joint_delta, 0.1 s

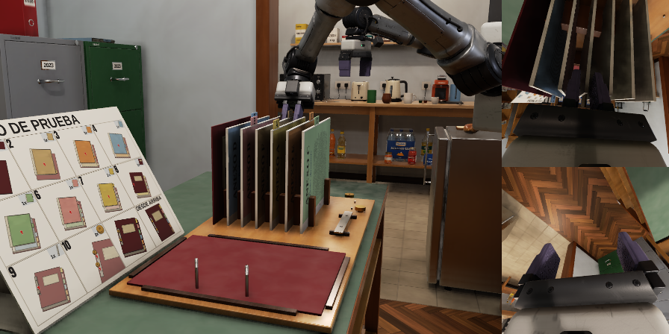R joints 103 -1 -81 74 -80 102 -104, 507 102 330, 0 0 -100, 0 100 0, 94. L joints -23 128 0 114 97 -82 151, 371 531 211, -28 47 -84, -86 -51 0, 18. Torso joints 332. Base. Camera -500 1404 340, 75 -63 -20, -65 -76 0

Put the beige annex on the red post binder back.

L496489488500483510502482 B500500500
